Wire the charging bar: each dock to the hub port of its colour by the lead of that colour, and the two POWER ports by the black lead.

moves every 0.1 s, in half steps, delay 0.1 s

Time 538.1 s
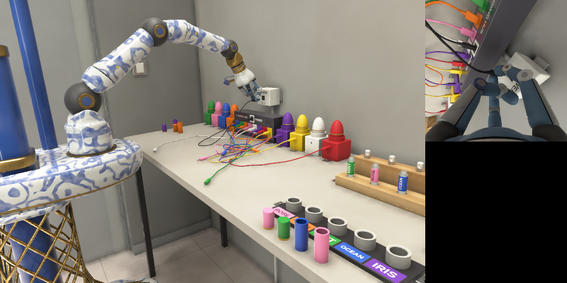C515 R543545592542587525575451544016t500528603i510499643m490500644e451474532

hold
hold
hold
hold
R508496504
R516494509500502500500
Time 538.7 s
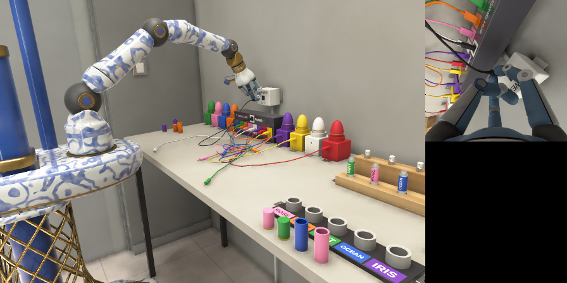C515 R544544592542587525575451544016t500528603i510499643m490499644e452474532

R514496509
R508498506
R504500502
hold
hold
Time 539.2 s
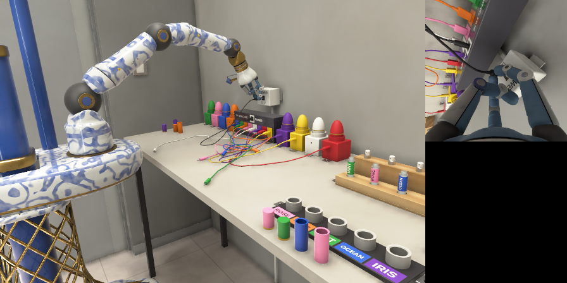C515 R546544593542587524576452544016t500528603i510499643m490499644e453477533

R500498500
hold
hold
R502498500
R506498502500498500500
R508498504
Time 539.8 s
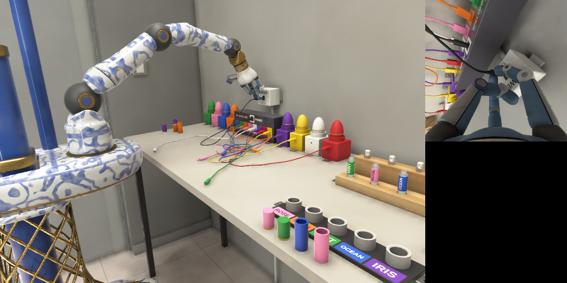C515 R547543594542587525576451544016t500528603i510499643m490499644e454478533

R508500504
R508500504
R508500504500500498500
R506500504
R504500502
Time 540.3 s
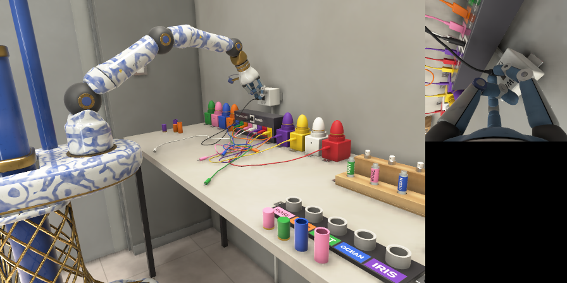C515 R548543595542587525575451544017t500528603i510497643m490497643e455480534

hold
hold
R506502502
R508504502
R508504504
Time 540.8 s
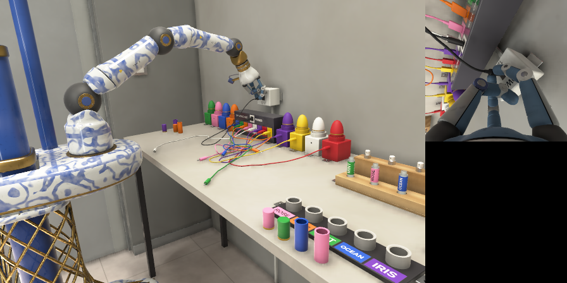C515 R549544595542587525575451544017t500528603i510496642m490495643e455481534

R508502504
R508500504
hold
R508500502
hold
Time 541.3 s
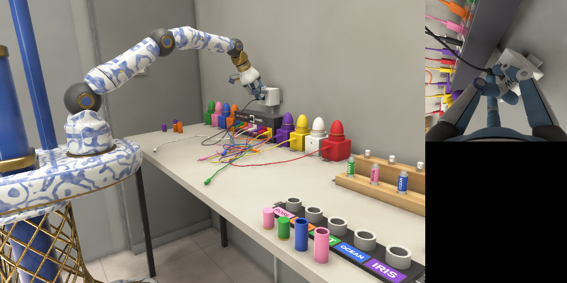C515 R549544595542587525575451544018t500528603i510495642m491494642e456483535

hold
hold
R506500500
R506500498
R508498498
hold
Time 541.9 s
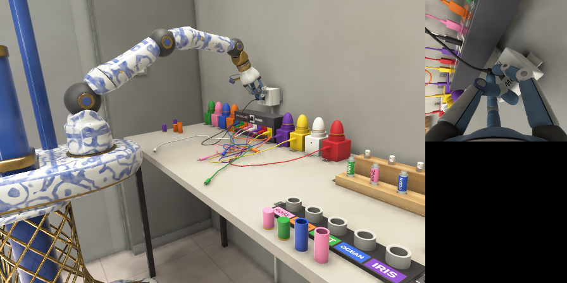C515 R550543595542587525575451544018t500528603i511494642m491494642e456483535

R508500500
hold
hold
R508500502
hold
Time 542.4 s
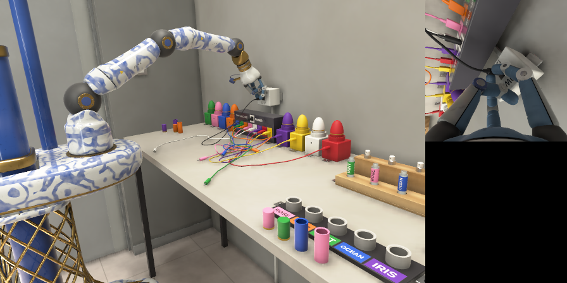C515 R550543595542587525575451544019t500528603i511493642m491493642e457483535

hold
hold
R506500500502500494500
R506500500506500490500
R506500500507500488500
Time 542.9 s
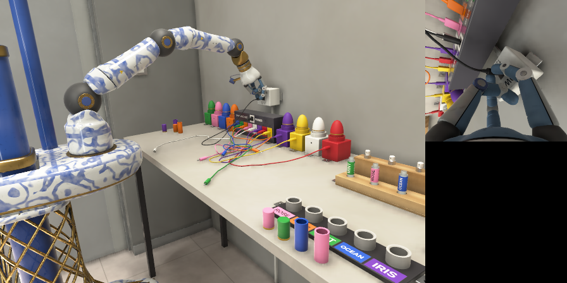C515 R550543595544586525574449544019t500528603i511493641m491493642e456482535

R508498500506502490500
R508498502504502492500
R508500502504500494500
hold
hold
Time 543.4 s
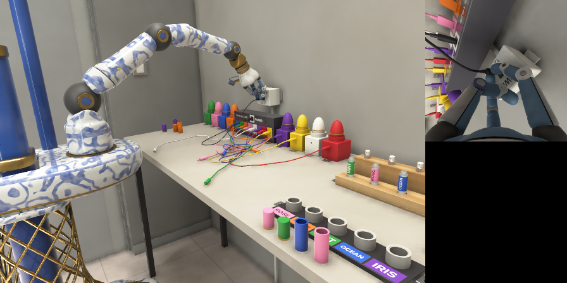C515 R550543595549582529571443542019t500528603i511492641m491493641e454478533

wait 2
R508498504
R508496506
R508498504
R508500504
R510500504
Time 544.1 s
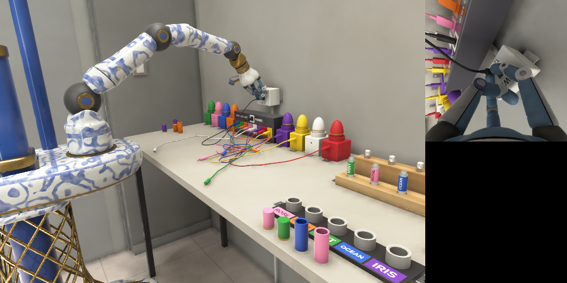C515 R550543595549582529571443542020t500528603i511491641m491492641e454478533

R510498504
hold
hold
hold
hold
R508500502510502502500
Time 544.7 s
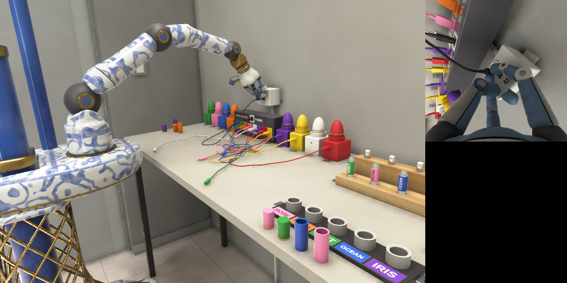C515 R551543596549582529571443542021t500528603i511491641m491492641e454478533

R508500500518502507500
R510500498520500509500
R508500500516500507500
R506500502500500498500
R506498506483500487500
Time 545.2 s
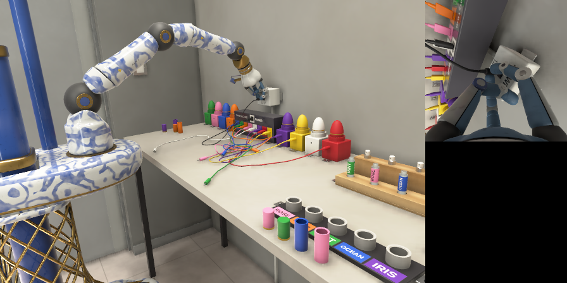C515 R551543595544581538575443535020t500528603i511491641m491492641e457478528

R504498508473500483500
R504498508473500483500
R504498506477500485500
R504496506485500487500
R506496504498500496500
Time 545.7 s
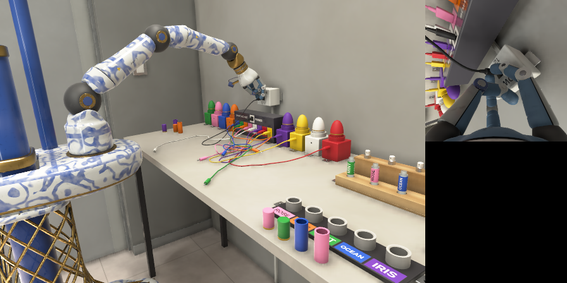C515 R551543596554582521567443548020t500528603i511491641m491492641e452478537

R508498500512502505500
R508498498518502509500
R508500498518500509500
hold
hold
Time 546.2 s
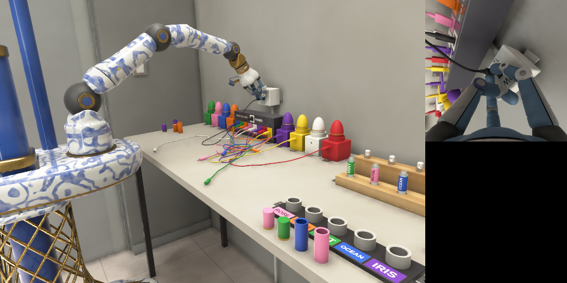C515 R551543596550582528571443542020t500528603i511491641m491492641e453478534

R506498504502500500500
hold
R506498502
hold
R502498500
R500498500
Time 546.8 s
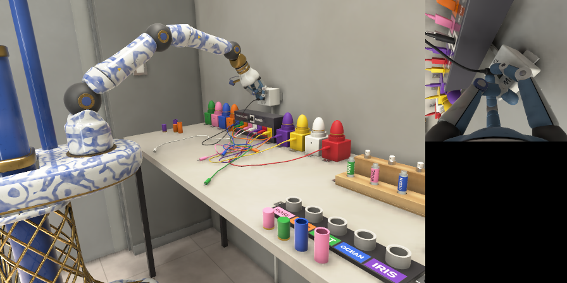C515 R551543596549582529571443542020t500528603i511491641m491492641e453478533

R498498498
R496496498
hold
hold
hold
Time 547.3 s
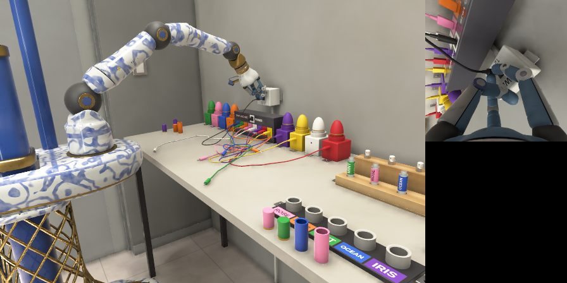C515 R550543595549582529571443542018t500528603i511494642m491495642e453476533

R500498498
R498498498
hold
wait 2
Ri512507500m487507501
Ri511507499m489506499
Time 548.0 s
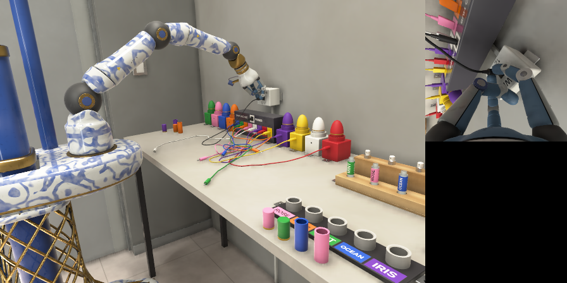C515 R550543595549582529571443541017t500528603i511496642m491496642e452476533

Ri511506499m489506499
Ri508508503m492508503
Ri500507504m499507504
Ri497506504m502506504
Ri495503502m504503502
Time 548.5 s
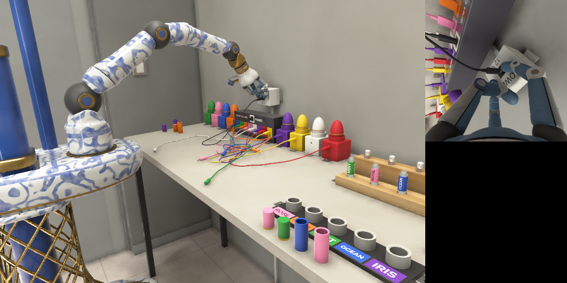C515 R550543595550582529571443541031t500528603i521507645m480508646e452476533

Rt500500499i496502501
hold
Ri499501501
Ri499501501
Ri499502501
R496498498500500498500t500499499i497502501
R481494487502500494500
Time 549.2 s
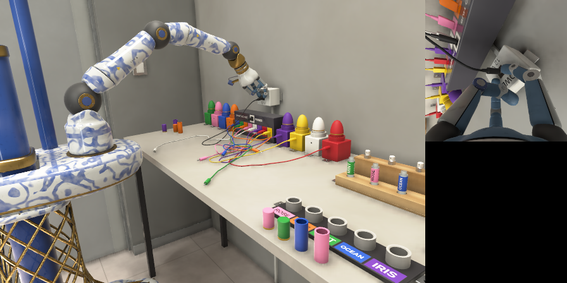C515 R550543595550582529571443541028t500528602i517509647m483509646e452476533

R463490476504500492500t500500499i499502500
R467504480504500494500i501500499
R484522491t500501501i502499499
R498526500t500501502
hold
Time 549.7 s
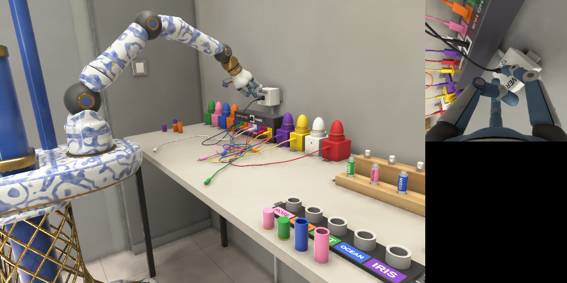C515 R544545592553579531568438540028t500528601i516510646m483509646e447468530

hold
Rm500501500
Rt500500499
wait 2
R500502498
R500504498
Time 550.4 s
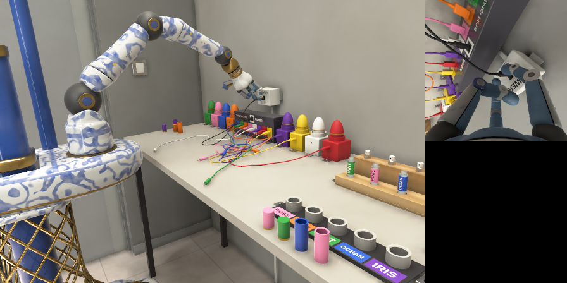C515 R544546592553579531568438540029t500529602i516510646m483510646e447468530

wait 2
R500500500
hold
Ri497498500m503498500
Rt500500501
hold
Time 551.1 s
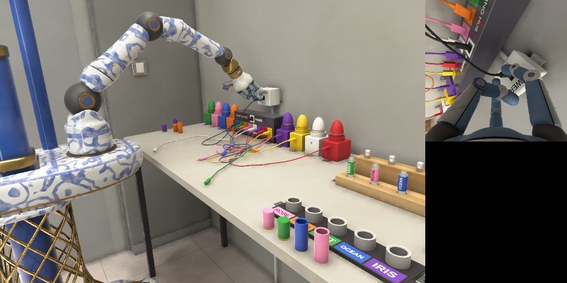C515 R544546592553579531568438540028t500529602i516510646m483510646e447468530

Ri497498500m503498500
hold
Rt500500499i497498500m503499500
Rm503499500
Ri497499500m503499500
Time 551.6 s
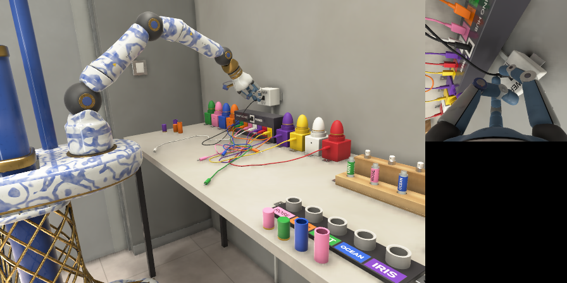C515 R544546592553579531568438540022t500529602i512507647m488507646e447468530

Ri497499500m503498500
Ri497499500
Rt500499500i497499500m503498500
Ri496499500m503498500
Ri495500499
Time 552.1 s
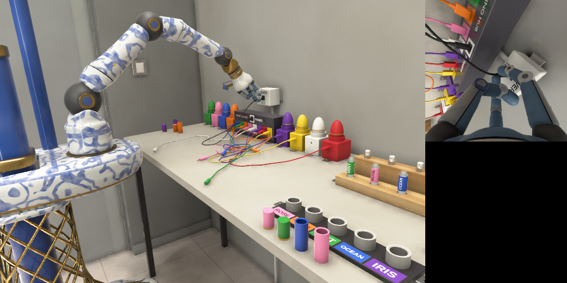C515 R544546592553579531568438540018t500528602i510505648m490505647e447468530

Rt500500501i494500498m504498499
R504498504i493500496m505498497
R510496506i492500495m506498496
R512496509i492500495m506499495
R512494509i492503496m507502495
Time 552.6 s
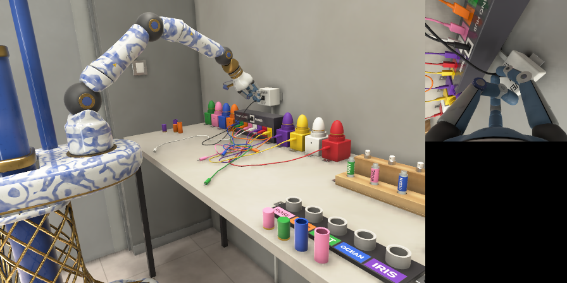C515 R544546592553579531568439540015t500528603i509503646m490503647e448469530

R510496506i492508498m508506496
hold
hold
Ri490499495m511499496
Ri482495487m521494486
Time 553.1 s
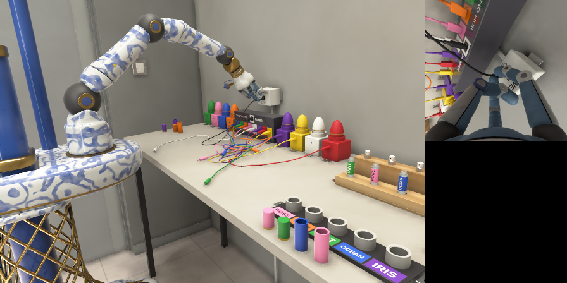C515 R545545593553579531568439540015t500528603i508500644m490501644e448470531

hold
Ri483498489m519497488
Ri485502492m516500491
Ri486503493
hold
hold
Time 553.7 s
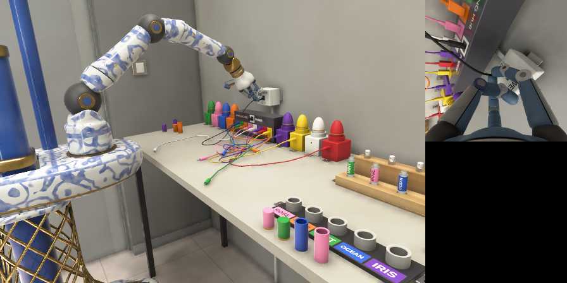C515 R546545593553579531568439540014t500528603i507495641m492497641e449470531

hold
R508498506
R516498511
R519498513
R523500515
R525502517
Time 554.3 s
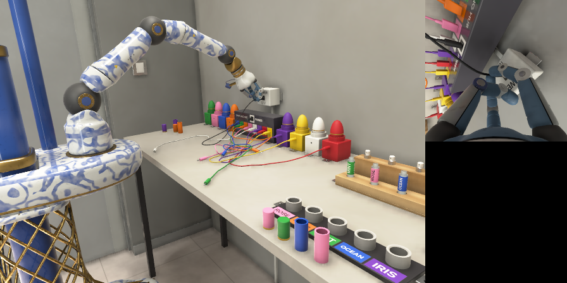C515 R547545594553579531568439540018t500528603i507490638m492492639e450472532

R527500517
R523502515
R519502513
hold
Rt500500499
R514504509
R504504502
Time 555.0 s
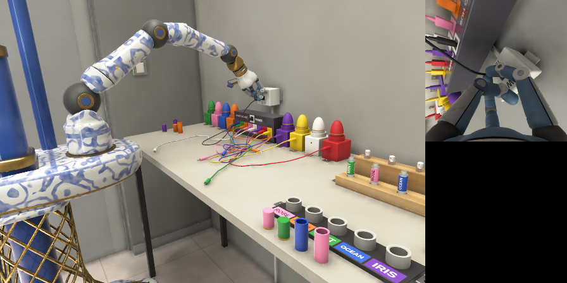C515 R549545595552579531568439540023t500528602i506486635m491488637e452475533

R490504496
R482504491
R481502489
R486500491
Rt500500501i486499492m518497489
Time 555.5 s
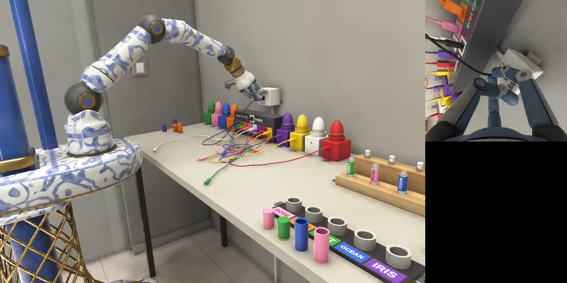C515 R546545594553579531568438540013t500528602i507498641m491499643e448470531

Ri485496491
Ri485496490
Rt500500499i506504502m497503499
Ri512507500m489506499
Ri511506499
Rt500500501i513508500m487508500
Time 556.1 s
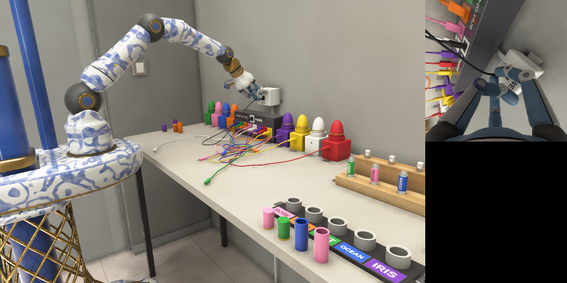C515 R545545593553579531568438540021t500528602i513503642m487503642e448470531

Ri507506503m494506503
Ri502504505m499504504
Ri498502504m502502504
Ri497501502m503500502
Ri497500501
